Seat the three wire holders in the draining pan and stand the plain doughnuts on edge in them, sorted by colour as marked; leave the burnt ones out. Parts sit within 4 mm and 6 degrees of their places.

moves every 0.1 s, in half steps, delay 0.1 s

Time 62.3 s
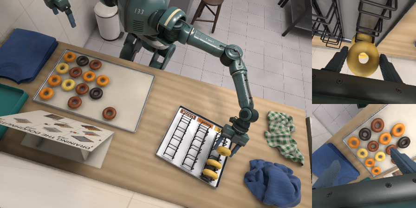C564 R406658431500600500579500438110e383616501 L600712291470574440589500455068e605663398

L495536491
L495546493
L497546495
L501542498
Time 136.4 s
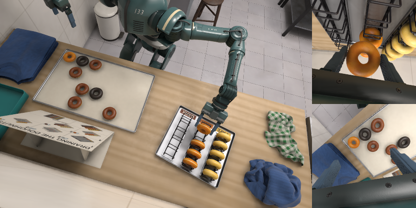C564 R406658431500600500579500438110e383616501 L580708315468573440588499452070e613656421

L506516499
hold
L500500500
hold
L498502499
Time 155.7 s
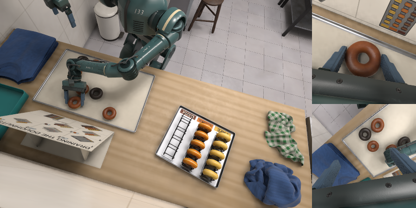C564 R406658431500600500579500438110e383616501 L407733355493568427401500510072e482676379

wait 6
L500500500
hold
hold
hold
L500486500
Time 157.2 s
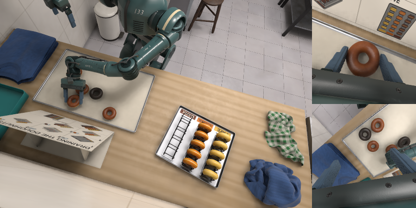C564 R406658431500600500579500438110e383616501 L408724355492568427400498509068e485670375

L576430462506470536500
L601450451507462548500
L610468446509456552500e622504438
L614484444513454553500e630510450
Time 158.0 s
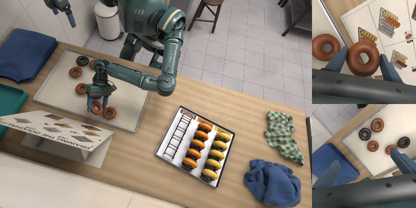C564 R406658431500600500579500438110e383616501 L454708333483570430442436450068e537671356

L615492447517454551500
L612492447517454551500
L612492447517454551500
L612492447519454549500
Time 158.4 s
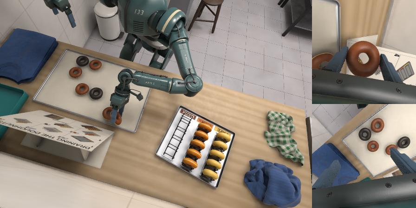C564 R406658431500600500579500438110e383616501 L480706321479571433491430429068e566671362

L610492446519456549500
L610490446520454548500
L612490447520454548500
L609492448520454548500
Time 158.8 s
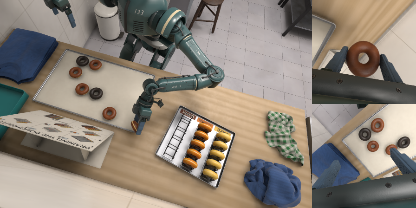C564 R406658431500600500579500438110e383616501 L501704311475572435535444425068e587666375

L610492446523454548500
L609496448524454546500
L608504449522454545500
L593520455519460539500
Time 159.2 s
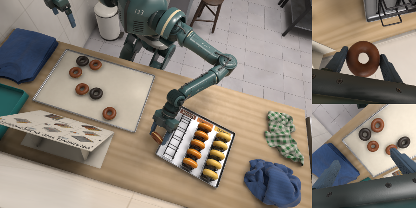C564 R406658431500600500579500438110e383616501 L526703300471573438575477438068e598659385

L575534464516468531500
L545538478510482519500
L519530490505492507500
L504518498
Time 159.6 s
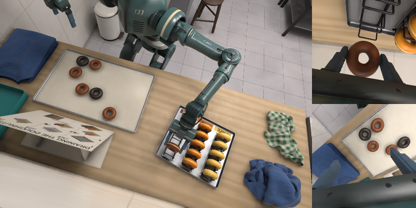C564 R406658431500600500579500438110e383616501 L540710293469573440589500454068e599658387

hold
L502500501500500500500
hold
hold
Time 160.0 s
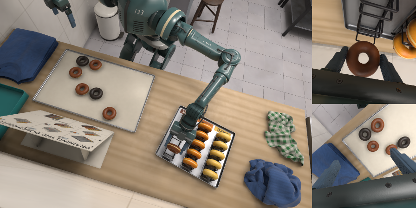C564 R406658431500600500579500438110e383616501 L540712293469574440589500454068e599658387

L497508495
L495518491
L495534491
L496544492
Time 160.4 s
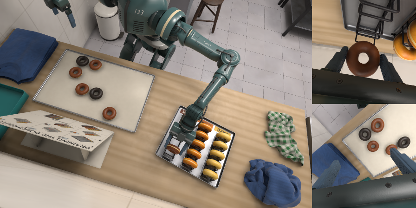C564 R406658431500600500579500438110e383616501 L539714292469574440589500454068e598660385

L498546496
L500540500
L500532500
L500524500500500500518
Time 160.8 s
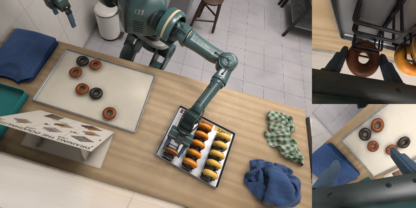C564 R406658431500600500579500438110e383616501 L539724291469574440589500454068e596661383

L500514500
L500506500
hold
hold
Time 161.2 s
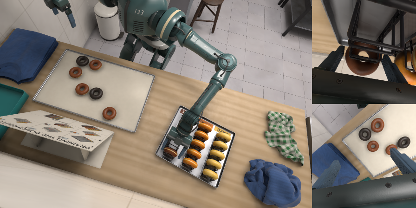C564 R406658431500600500579500438110e383616501 L539727291469574440589500454086e596662383

hold
L500486500
L500468500
L502438501
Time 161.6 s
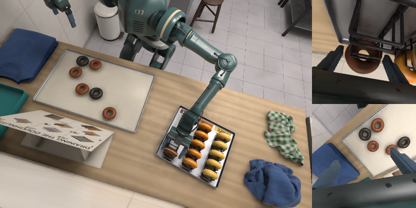C564 R406658431500600500579500438110e383616501 L539723291469574440589500454086e596661384

L499416502498502499500
L486410504495508493500
L470420508490518484500
L442444514483532467500
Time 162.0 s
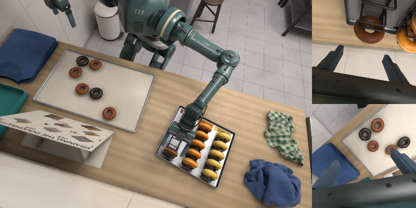C564 R406658431500600500579500438110e383616501 L534703292470573439583489446086e598659385

L415470520476546454500
L403490526472552446500
L403502526472554443500e456522453
Re499494502 L402512527475554443500e449520452
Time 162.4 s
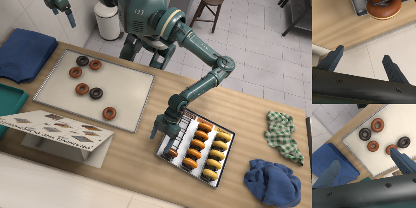C564 R406658431500600500579500438110e383616501 L516701297474572436549453427086e590664377

L403516531476554441500e442522451
L405516538476554441500e439522454
L409514544478554440500e437518457
L415514549479554438500
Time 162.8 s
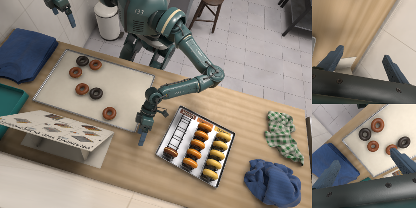C564 R406658431500600500579500438110e383616501 L495704305480571433490430429086e577668367

L417516556482552438500
L420514561482552438500
L424514566484554437500
L427516572484552437500
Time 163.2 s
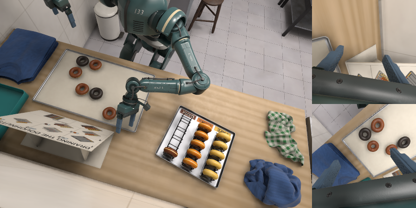C564 R406658431500600500579500438110e383616501 L477707318486570430433441454086e560671359

L430518574486552436500e407492477
L430520577489550436500
L433526574492548438500
L445536563494542448500
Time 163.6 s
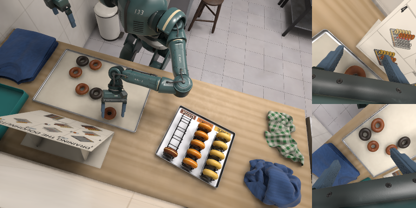C564 R406658431500600500579500438110e383616501 L461712335493569428402481491086e538670355

L457542548495532459500
L475542526496518476500
L491534511
L499520502
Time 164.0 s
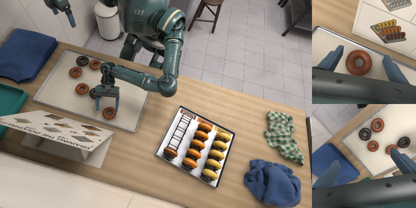C564 R406658431500600500579500438110e383616501 L455720341495568427400501507086e528672356

hold
hold
hold
L503508500500508500500
L504520498500516500500
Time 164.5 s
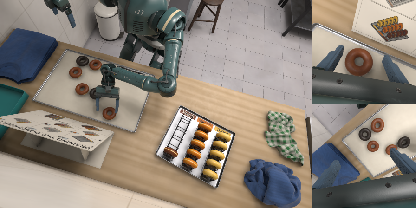C564 R406658431500600500579500438110e383616501 L455722341494568427400500508086e529673356

L504536498500514500500
L501548498500510500500
L500546500
L500532500502502501484
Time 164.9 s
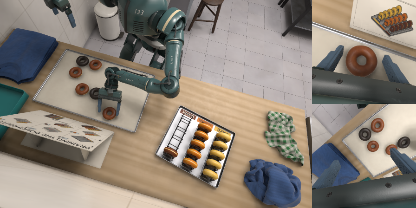C564 R406658431500600500579500438110e383616501 L456730341488568428401500517086e532676356

L500518500
L500508500500500500500
hold
L500504500500500500493
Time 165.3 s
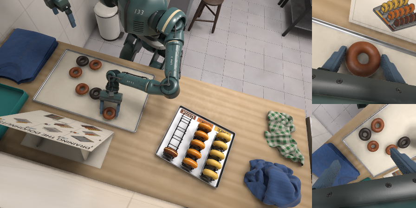C564 R406658431500600500579500438110e383616501 L456733341487568428402500517074e532677357

hold
hold
hold
hold
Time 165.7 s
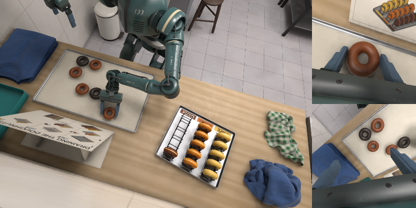C564 R406658431500600500579500438110e383616501 L456733341487568428402500517069e532677357

L500502500501500498496
L500502500501500498509
hold
L500502500500500500497
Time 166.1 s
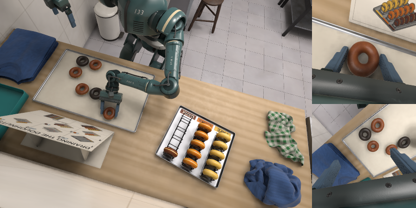C564 R406658431500600500579500438110e383616501 L456733341487568428402500517069e532677357

L500500500500500500509
hold
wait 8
L500486500
L501468498
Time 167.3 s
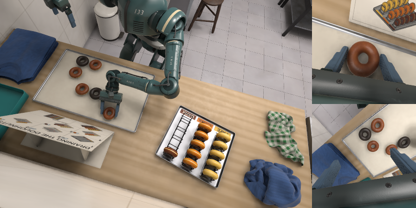C564 R406658431500600500579500438110e383616501 L456733341488568428402500517069e532677357

L505440497502498504500
L515418494502492510500
L541416482505476528500e558466496
L568430471510460547500e591476503
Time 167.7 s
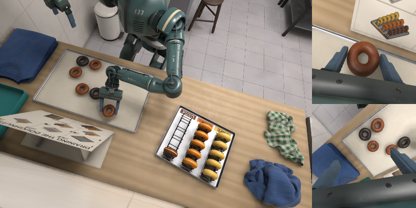C564 R406658431500600500579500438110e383616501 L458719340486568428401493513069e539670356

L585452464515450560500
L592470462518446562500
L596482460518444562500
L596486460518444562500
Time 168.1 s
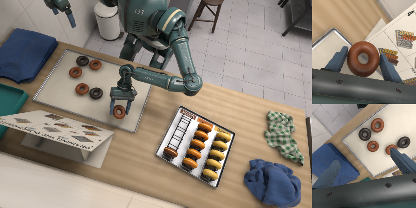C564 R406658431500600500579500438110e383616501 L478709332482570431417452473069e565669361

L593488460520444564500
L593490460521444562500
L593490460524442562500
L592490462524442562500
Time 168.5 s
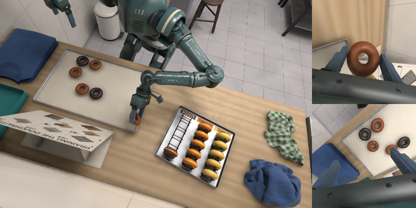C564 R406658431500600500579500438110e383616501 L499707324478571433467430437069e587665374

L592490462525442560500
L590488464525444560500
L590490464527444559500
L592492462528442557500e538486555
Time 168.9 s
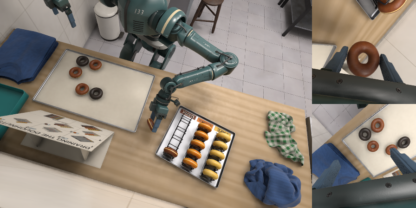C564 R406658431500600500579500438110e383616501 L519704315473572436530443424069e600658389

L590496461528442557500e530494548
L587500461528442554500e523494541
L578516466526448547500e514496524
L563530475520458538500
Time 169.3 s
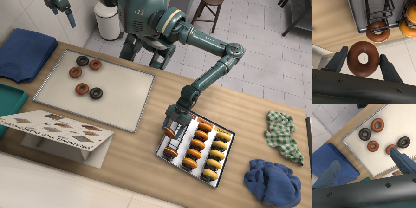C564 R406658431500600500579500438110e383616501 L539704307470573438578482441069e605657398

L540532484514474524500
L519530493507488511500
L504518498
hold
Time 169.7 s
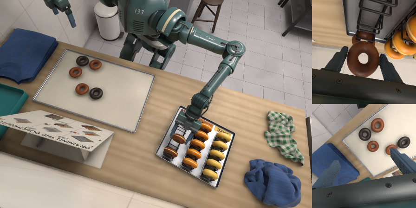C564 R406658431500600500579500438110e383616501 L546711304469573440589500454069e605657398

hold
hold
hold
L497508495
L495520491
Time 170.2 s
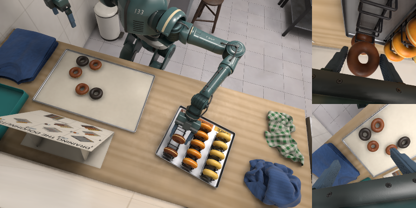C564 R406658431500600500579500438110e383616501 L546711304469573439589500454069e605657398

L495536491
L496546492
L498548496
L500542500
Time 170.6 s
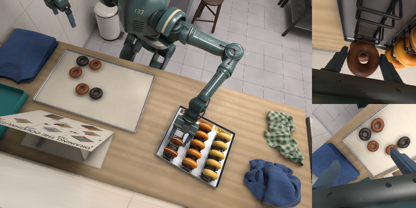C564 R406658431500600500579500438110e383616501 L545720302469573440589500454069e603658394

L500534500
L500524500500500500518
L500514500
hold
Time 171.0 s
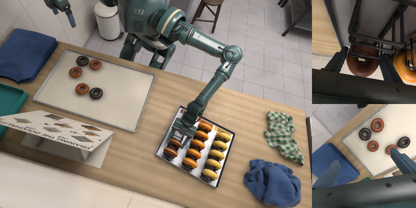C564 R406658431500600500579500438110e383616501 L545726302469573439589500454076e602658393

hold
hold
hold
L500486500
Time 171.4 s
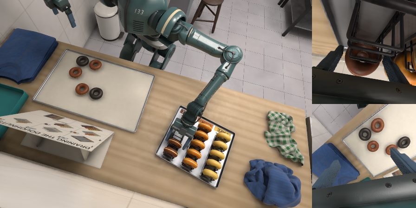C564 R406658431500600500579500438110e383616501 L545727302469573439589500454087e602658392

L500468500
L500442500
L499420502502500501500
L488418508503500505500e508502515
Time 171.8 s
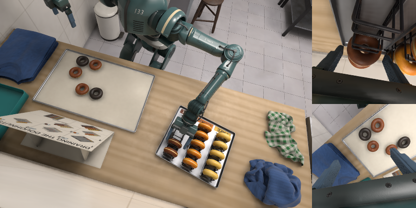C564 R406658431500600500579500438110e383616501 L545717302469573439589500454087e604657395

L473430517507500511500
L441450534513498522500
L411470551521496534500
L393488562530496538500
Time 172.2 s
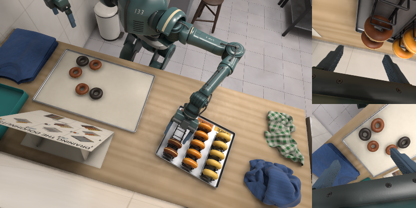C564 R406658431500600500579500438110e383616501 L535704308460573445589515456087e604658396

L387500567536496538500
L385508568540496536500
L385510568544496532500
L388510568546498526500
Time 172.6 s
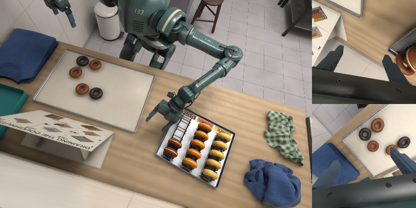C564 R406658431500600500579500438110e383616501 L510704322441572463581550469087e600659389

L388510568549498523500
L388508568551498517500
L385508568552498512500
L390508567552498507500e429516435
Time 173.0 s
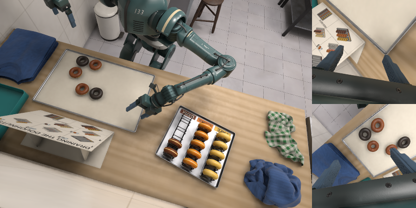C564 R406658431500600500579500438110e383616501 L485706337431571489572569494087e588664375

L390508567554496501500
L390506567554498495500
L391510568553498492500
L390508567551498485500
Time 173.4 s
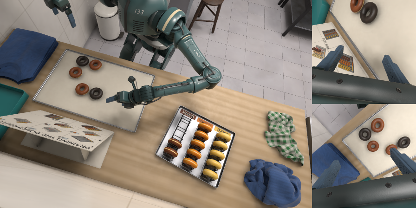C564 R406658431500600500579500438110e383616501 L460708352431570517572565524087e567668362

L391508565551498480500e376510461
L391508565547498474500e367502472
L390510567546498470500
L392516566541498467500
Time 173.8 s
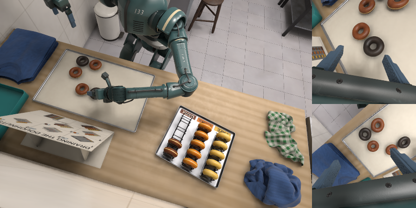C564 R406658431500600500579500438110e383616501 L436710367443570543581538546087e537670355

L398522563537500465500
L414532553527500471500
L437540538519498477500
L465538520509498486500
